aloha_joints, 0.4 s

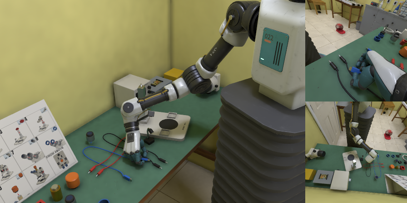R joints 7 30 67 75 -78 -61, 341 -326 721, -29 27 -92, 68 73 0, 11, tips 17 27 104, 18 63 108, 6 43 75, -10 40 66, -21 39 60. Torso joints 418. Base. Camera 722 534 1570, -39 -77 -51, -88 47 -4
[0.120, 0.527, 1.177, 1.301, -1.357, -1.059, 0.12, 0.017, 0.027, 0.104, 0.018, 0.063, 0.108, 0.006, 0.043, 0.075, -0.010, 0.040, 0.066, -0.021, 0.039, 0.060, 0.418, 0.000, 0.000, 0.000]

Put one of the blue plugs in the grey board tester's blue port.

[0.127, 0.519, 1.155, 1.298, -1.354, -1.076, 0.10, 0.014, 0.028, 0.105, 0.018, 0.063, 0.108, 0.006, 0.044, 0.075, -0.011, 0.040, 0.066, -0.021, 0.039, 0.060, 0.418, 0.000, 0.000, 0.000]
